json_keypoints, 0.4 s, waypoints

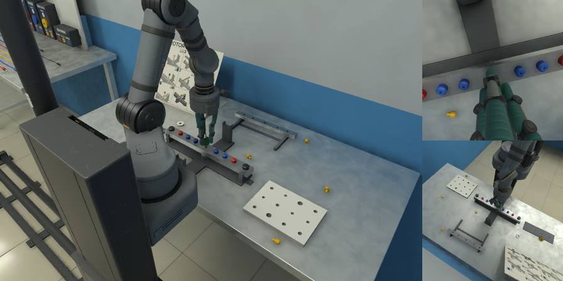R 401 116 96, 0 0 -100, -50 87 0, 23. Base. Camera -276 -479 777, 61 51 -61, 64 -77 -1
{"arm": {"points": [401.7, 115.5, 215.9, 411.9, 96.7, 95.8, 390.4, 134.3, 96.0]}, "base": [0.0, 0.0, 0.000]}

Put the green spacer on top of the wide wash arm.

{"arm": {"points": [401.3, 115.9, 199.8, 409.1, 101.5, 79.8, 392.9, 129.8, 79.8]}, "base": [0.0, -0.1, 0.000]}
